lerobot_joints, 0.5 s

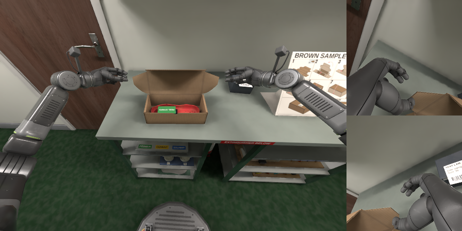R joints 71 53 -65 79 104 -31 53, 653 -219 1018, 18 91 -38, 95 -26 -16, 55, tips 15 11 124, 24 81 125, 7 82 125, -10 40 66, -21 39 59. L joints 46 48 -24 88 78 -48 62, 628 263 1016, 28 -88 -38, -92 -36 15, 40, tips 15 -19 125, 24 -74 125, 6 -75 125, -10 -40 66, -22 -39 59. Torso joints 270. Base. Head 3 45. Camera 103 5 1357, 66 4 -75, 6 -100 0
{"right_j1.pos": 71.3, "right_j2.pos": 53.0, "right_j3.pos": -64.8, "right_j4.pos": 79.4, "right_j5.pos": 103.7, "right_j6.pos": -31.5, "right_j7.pos": 53.0, "right_grip.pos": 57, "right_thumb_x.pos": 14.8, "right_thumb_y.pos": 11.5, "right_thumb_z.pos": 124.1, "right_index_x.pos": 23.9, "right_index_y.pos": 81.5, "right_index_z.pos": 125.3, "right_middle_x.pos": 6.6, "right_middle_y.pos": 81.6, "right_middle_z.pos": 125.3, "right_ring_x.pos": -9.9, "right_ring_y.pos": 40.5, "right_ring_z.pos": 66.0, "right_little_x.pos": -21.5, "right_little_y.pos": 38.9, "right_little_z.pos": 59.3, "left_j1.pos": 45.7, "left_j2.pos": 48.0, "left_j3.pos": -24.3, "left_j4.pos": 87.6, "left_j5.pos": 77.8, "left_j6.pos": -47.8, "left_j7.pos": 61.9, "left_grip.pos": 42, "left_thumb_x.pos": 15.0, "left_thumb_y.pos": -19.0, "left_thumb_z.pos": 124.5, "left_index_x.pos": 23.9, "left_index_y.pos": -73.9, "left_index_z.pos": 125.3, "left_middle_x.pos": 6.3, "left_middle_y.pos": -74.7, "left_middle_z.pos": 125.3, "left_ring_x.pos": -9.9, "left_ring_y.pos": -40.4, "left_ring_z.pos": 65.7, "left_little_x.pos": -21.6, "left_little_y.pos": -38.9, "left_little_z.pos": 59.4, "t1.pos": 270.0, "forward.pos": 0.0, "left.pos": 0.0, "turn_left.pos": 0.0, "pan.pos": 3.2, "tilt.pos": 45.3}

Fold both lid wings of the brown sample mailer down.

{"right_j1.pos": 72.4, "right_j2.pos": 51.4, "right_j3.pos": -68.2, "right_j4.pos": 82.5, "right_j5.pos": 96.4, "right_j6.pos": -28.3, "right_j7.pos": 61.8, "right_grip.pos": 45, "right_thumb_x.pos": 14.9, "right_thumb_y.pos": 17.9, "right_thumb_z.pos": 124.2, "right_index_x.pos": 23.9, "right_index_y.pos": 74.4, "right_index_z.pos": 125.3, "right_middle_x.pos": 6.6, "right_middle_y.pos": 74.5, "right_middle_z.pos": 125.3, "right_ring_x.pos": -9.9, "right_ring_y.pos": 40.5, "right_ring_z.pos": 65.8, "right_little_x.pos": -21.2, "right_little_y.pos": 38.9, "right_little_z.pos": 59.3, "left_j1.pos": 45.9, "left_j2.pos": 45.5, "left_j3.pos": -26.3, "left_j4.pos": 89.6, "left_j5.pos": 72.3, "left_j6.pos": -46.9, "left_j7.pos": 66.7, "left_grip.pos": 29, "left_thumb_x.pos": 15.1, "left_thumb_y.pos": -26.5, "left_thumb_z.pos": 124.5, "left_index_x.pos": 23.9, "left_index_y.pos": -66.8, "left_index_z.pos": 125.3, "left_middle_x.pos": 6.3, "left_middle_y.pos": -67.5, "left_middle_z.pos": 125.3, "left_ring_x.pos": -9.9, "left_ring_y.pos": -40.4, "left_ring_z.pos": 65.8, "left_little_x.pos": -21.3, "left_little_y.pos": -38.8, "left_little_z.pos": 59.4, "t1.pos": 270.0, "forward.pos": 0.1, "left.pos": 0.1, "turn_left.pos": 0.0, "pan.pos": 3.2, "tilt.pos": 45.3}
